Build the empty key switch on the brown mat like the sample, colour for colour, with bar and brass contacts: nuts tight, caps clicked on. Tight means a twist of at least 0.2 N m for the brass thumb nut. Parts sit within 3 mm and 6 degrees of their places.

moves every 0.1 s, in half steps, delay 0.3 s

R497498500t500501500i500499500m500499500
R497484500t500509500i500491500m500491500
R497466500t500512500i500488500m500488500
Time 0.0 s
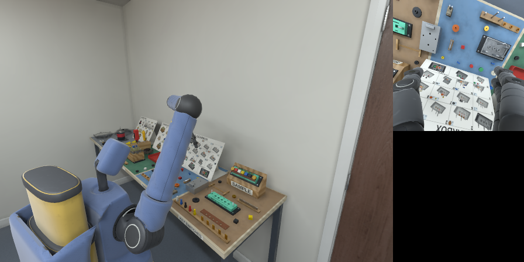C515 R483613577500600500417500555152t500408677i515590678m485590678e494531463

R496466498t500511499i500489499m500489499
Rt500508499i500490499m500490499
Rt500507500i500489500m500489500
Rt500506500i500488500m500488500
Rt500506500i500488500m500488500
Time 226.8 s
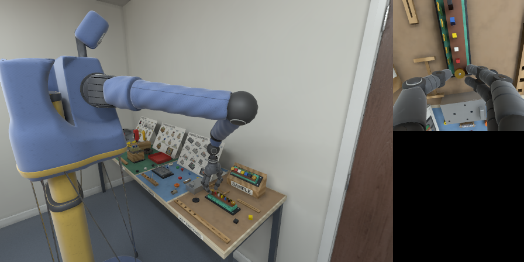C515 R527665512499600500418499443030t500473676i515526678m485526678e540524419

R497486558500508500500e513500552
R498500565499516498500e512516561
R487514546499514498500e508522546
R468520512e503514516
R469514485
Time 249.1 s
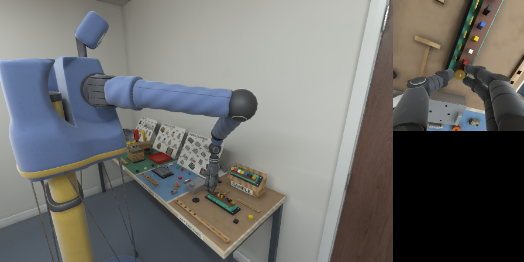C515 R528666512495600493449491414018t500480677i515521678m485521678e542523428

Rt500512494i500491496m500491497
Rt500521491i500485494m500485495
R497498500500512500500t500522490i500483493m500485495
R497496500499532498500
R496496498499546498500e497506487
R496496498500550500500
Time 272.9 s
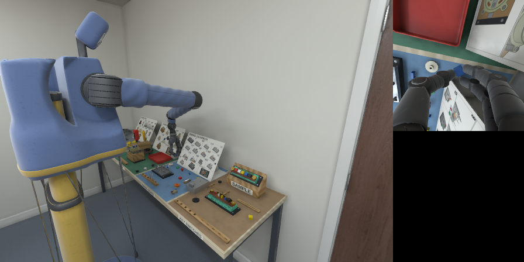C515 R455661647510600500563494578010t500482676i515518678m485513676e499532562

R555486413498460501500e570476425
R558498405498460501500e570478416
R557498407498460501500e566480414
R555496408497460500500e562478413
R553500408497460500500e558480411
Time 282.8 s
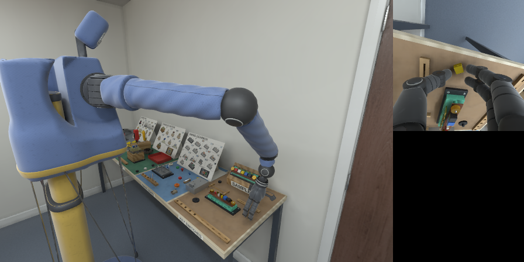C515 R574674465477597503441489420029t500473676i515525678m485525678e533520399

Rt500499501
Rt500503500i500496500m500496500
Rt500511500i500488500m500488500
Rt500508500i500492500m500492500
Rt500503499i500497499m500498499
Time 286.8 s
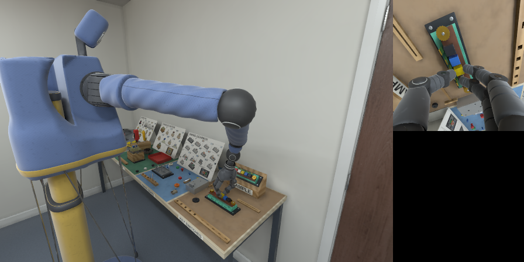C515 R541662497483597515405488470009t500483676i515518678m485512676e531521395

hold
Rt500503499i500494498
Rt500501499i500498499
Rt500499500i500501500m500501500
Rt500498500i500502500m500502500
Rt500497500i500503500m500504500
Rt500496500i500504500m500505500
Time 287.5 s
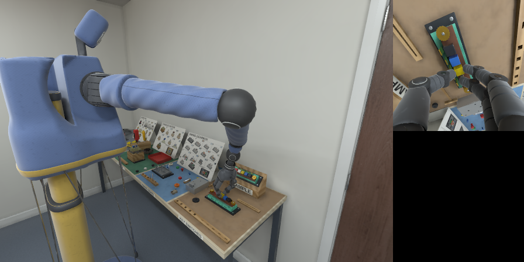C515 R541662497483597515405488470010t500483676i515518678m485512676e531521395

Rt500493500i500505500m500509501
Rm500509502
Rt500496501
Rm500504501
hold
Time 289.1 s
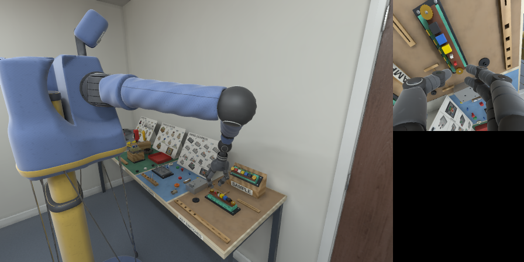C515 R529651506485597517403488479030t500473677i515525678m485525678e531519396

R413496567501516502500e522518563
R413498567500516500500
R414498569502516499500
R412498570502516499500e520524588
R413498567500514500500e520522594
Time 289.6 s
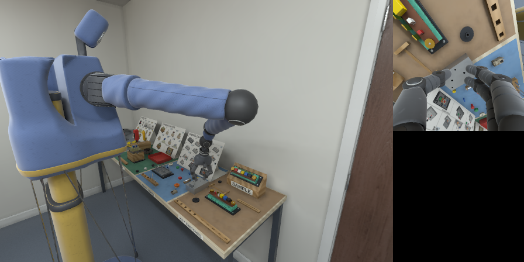C515 R506651525487597519401488494030t500473677i515525678m485525678e538523413

R411496568501514502500e514524599
R413496567501516502500e509524603
R413496567500516500500e506528611
R413498567500516500500e499526619
R414498566500516500500e493522621
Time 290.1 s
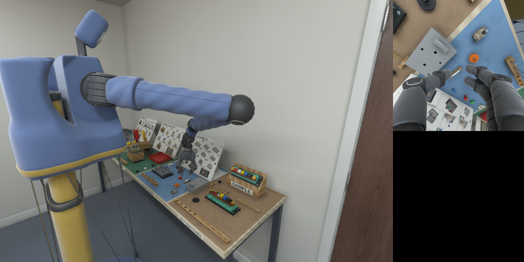C515 R483651544491597521401489509030t500473677i515525678m485525678e544529440

R414498566500516500500e486524622
R414498566500516500500e479522626
R411498568500516500500e471518633
R412496570502516499500
R413498567502516499500
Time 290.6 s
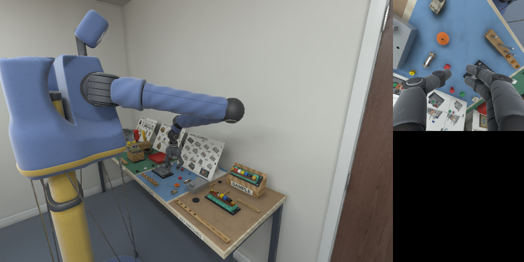C515 R459651563494597522404489525030t500473677i515525678m485525678e543536476

R413498567500516500500
R413496567500514500500e439512623
R413498567499514498500e434508623
R413498567499516498500e429512614
R413498567502516499500e427508605
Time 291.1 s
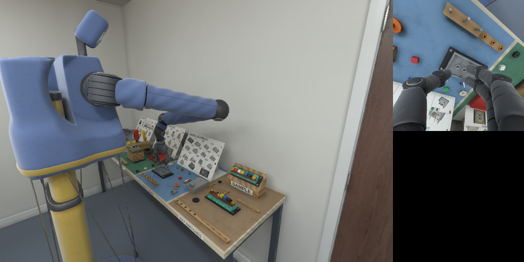C515 R436651582498597523409489539030t500473677i515525678m485525678e531542514

R414500566502516499500
R416504564500516500500e424506589
R420512560500516500500e419476593
R437538549502514499500e421454589
R455566533502514499500e439488558
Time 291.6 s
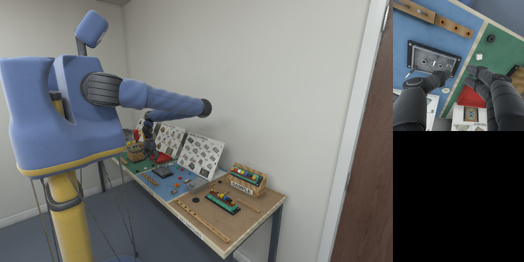C515 R410652602502598522417489554030t500473677i515525678m485525678e505544552

R476568515501510502500e469530516
R493554504501504502500e495538494
R503530497
hold
hold
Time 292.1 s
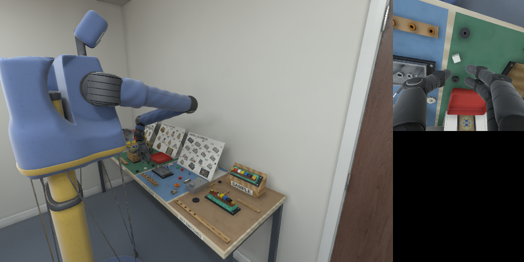C515 R397664612505597522424490564030t500473677i515525678m485525678e490541566

R496498498
hold
hold
hold
R499500498
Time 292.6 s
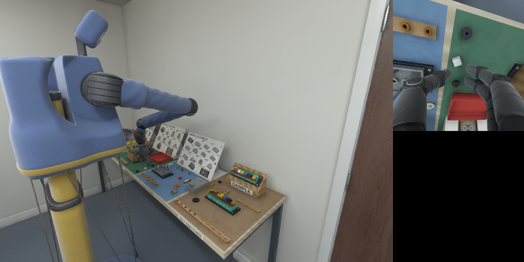C515 R398668612505597522424489564030t500473677i515525678m485525678e490544565

hold
hold
hold
R495512494
R492528488
R491528489
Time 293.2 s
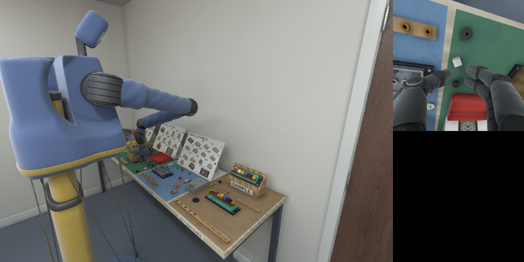C515 R398668612505597522424489564030t500473677i515525678m485525678e491545565

R493520492
R495510494
R497502497
Rm500501500
hold
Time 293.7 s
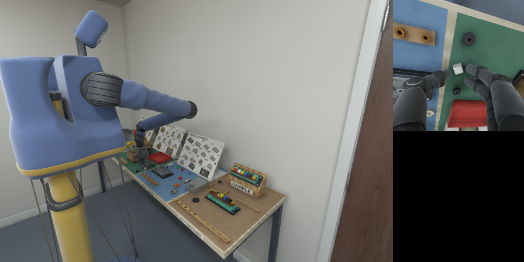C515 R397674610505597522424489564030t500473677i515525678m485525678e490549564

Rt500504500i500495499m500497500
Rt500512500i500488499m500489500
Ri500489500m500489500
Rt500502500i500498500m500499500
Rt500502498i500497498m500499499
Rt500505497i500495497m500498498
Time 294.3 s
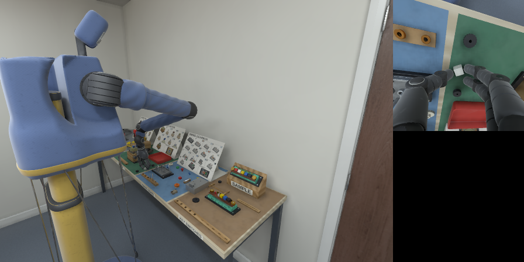C515 R397674609505597522424489564017t500480677i515519678m485520678e490550564

R497496500i500495498
R497478500500498500500i500495499
R499456498500496500500
R503430495500492500500i500494498m500499500e520446502
R512414490500488500500e529430497
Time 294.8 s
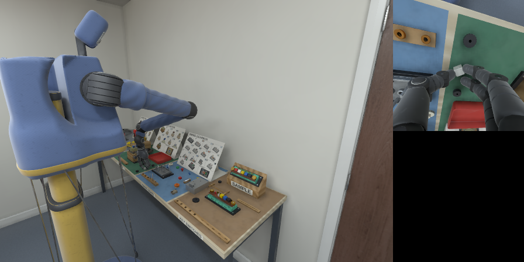C515 R397674609505597522424489564012t500482676i515518678m485515676e490550564

R532416476499484498500
R551434459499482498500
R568462447500484500500
R580486437500484500500
R583498431498484501500e587488399
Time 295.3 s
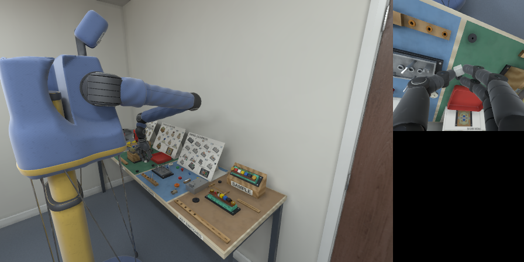C515 R402654605503597523417490555011t500483675i515518678m485514676e497535563

R583498434498482501500e585482393
R580498437499482498500
R580500437499484498500
R582498435500484500500e573486369
R580498437500484500500
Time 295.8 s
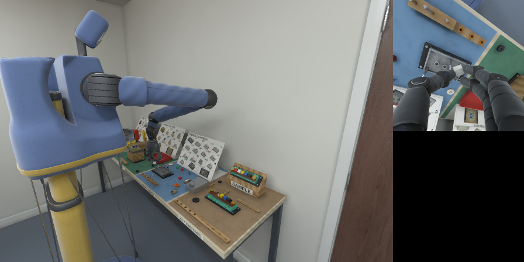C515 R425651588499597523409489540011t500482675i515518678m485514676e519528539

R582498435498484501500
R582500435498484501500
R580498437499484498500e542484361
R580498437499484498500e533478364
R580498437500482500500e524476359
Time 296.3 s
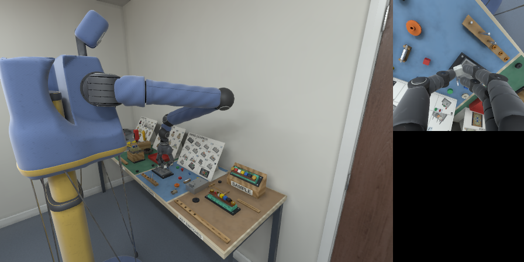C515 R448651570495597522404489526011t500483675i515518678m485514676e538525505

R580498437500482500500e517482357
R582498435500484500500e506482363
R580498437499484498500e503482371
R580496437499484498500e497482374
R580498437500484500500e489480380
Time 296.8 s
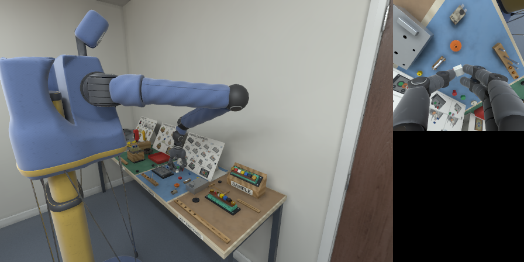C515 R471652552491597521401489510011t500483675i515518678m485514676e546520467

R583498437500484500500e485480387
R580498437499484498500e483488394
R580498437499484498500e476508389
R582498435499484498500t500503499i500493497
R582498435499484498500
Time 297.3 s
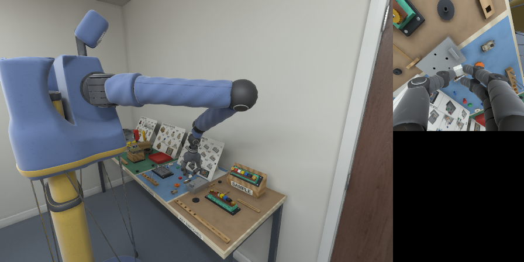C515 R495651534488597520401489494011t500483675i515518678m485514676e544514434

R581498438499484498500
R580498437499484498500
R579498438500484500500e479490447
R577504439500484500500e481490456
R569514446499484498500e485498470
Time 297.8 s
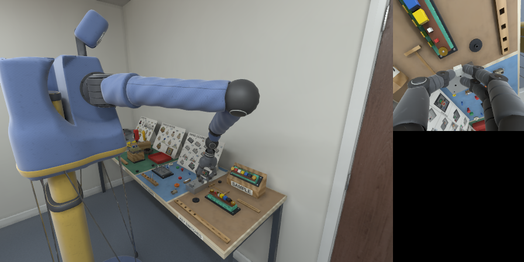C515 R518652516485597517403489478011t500482676i515517677m485514676e537514408

R545526464499488498500e496506493
R521532482499492498500
R506522495
hold
hold
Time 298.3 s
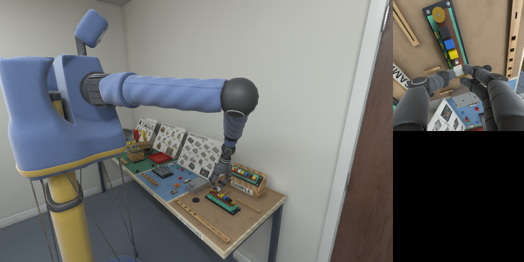C515 R536656502483597516407489465011t500482676i515517677m485514676e533513399

hold
hold
hold
hold
R496496501
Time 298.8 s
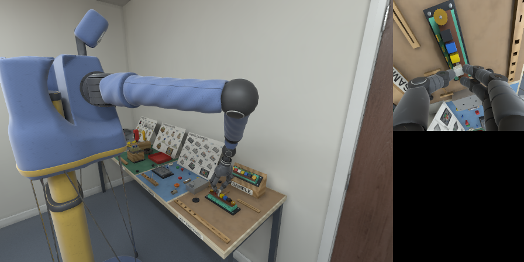C515 R537658502483597515407490464011t500482676i515517677m485514676e533514399

hold
hold
hold
R497502500500506500500
R500506500500512500500
R499506498500510500500
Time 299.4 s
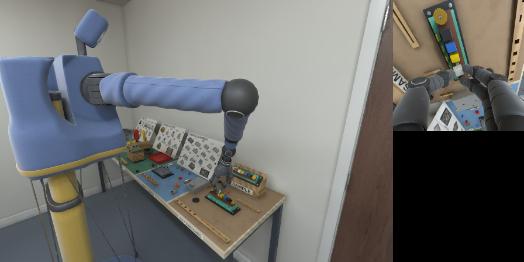C515 R536658502483597515407490464011t500482676i515517677m485514676e533514400

R497504500e499516498
R496504501e499516498
R497504500e499514498
R498502501e499512498
R496502501
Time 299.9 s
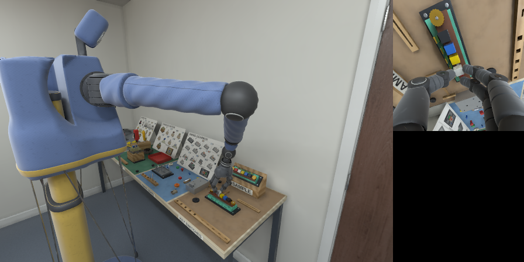C515 R537660502484597516405489470011t500482676i515517677m485514676e533516399

R496504501
R497504500
hold
hold
hold
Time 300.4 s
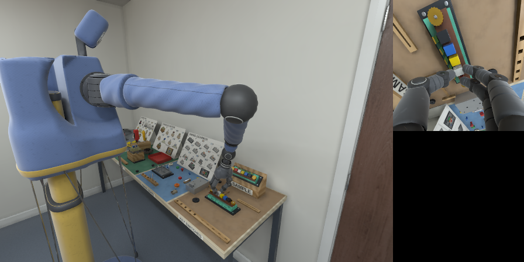C515 R537662502484597516405489470011t500482676i515517677m485514676e533518399

hold
Rt500503499i500495498
Rt500501500i500498500
Rt500499500i500501500m500501500
Rt500498500i500502500m500502500
Rt500497500i500503500m500504500
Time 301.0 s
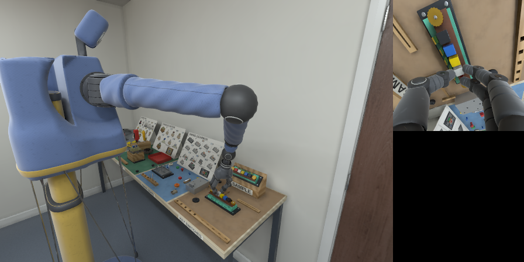C515 R537662502484597516405489470011t500482676i515517677m485514676e533518399

Rt500496500i500504500m500505500
Rt500494500i500505500m500507501
Ri500504500m500507501
Ri500503500m500505501
Rm500504501
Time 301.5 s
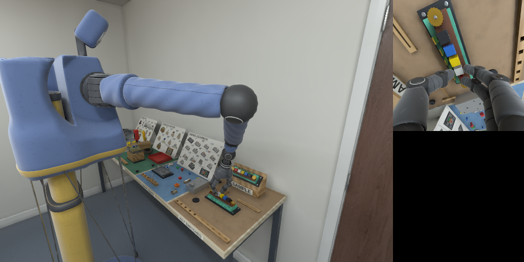C515 R537662502484597516405489470018t500478676i515521678m485518676e533518399

Rm500502501
Rt500499501
R497492500
R496472501
R491452508
R471446530500496500500
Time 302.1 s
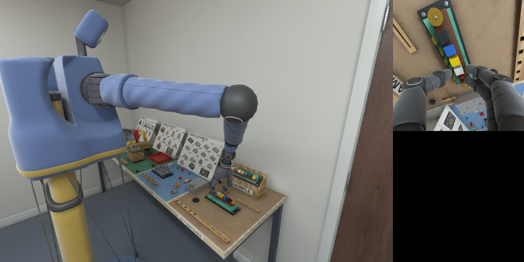C515 R537662502484597516405489470029t500474676i515525678m485525678e533518399

R451454553499494498500
R435472572499494498500e527492559
R427490578500494500500
R427498578501494502500
R428498575500494503500
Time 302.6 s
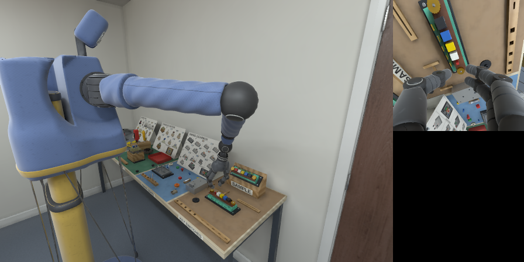C515 R531652508485598516406490468030t500473677i515525678m485525678e534516400

R426498574500492500500e525510584
R427496578500492500500e523510588
R423496579501494502500e519514589
R426498577500494500500e517510591
R427498578500494500500e514510596
